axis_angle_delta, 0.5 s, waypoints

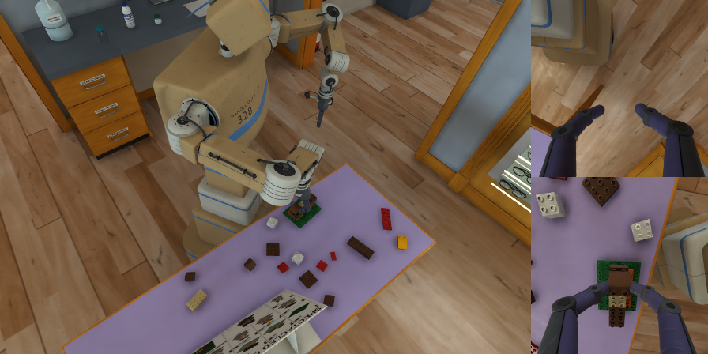R 336 -129 802, 0 0 -100, -92 39 0, 25, tips 0 -21 145, 0 20 146. L 280 343 807, 0 0 -100, -13 99 0, 43, tips 0 31 146, 0 -29 147. Base. Camera 464 -783 1861, -22 56 -80, 92 39 2

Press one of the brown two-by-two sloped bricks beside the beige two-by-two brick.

right position: 0.0 -0.2 0.0; rotation: 0.58 -0.70 -0.43 0.2; gripper: 1.0; thumb: 0.0 2.8 -1.4; index: 0.0 -4.1 -2.4
left position: 0.0 0.0 0.0; rotation: 0.96 -0.25 0.14 0.1; gripper: 4.4; thumb: 0.0 0.0 0.0; index: 0.0 0.0 0.0
base: 0.0 0.0 0.0
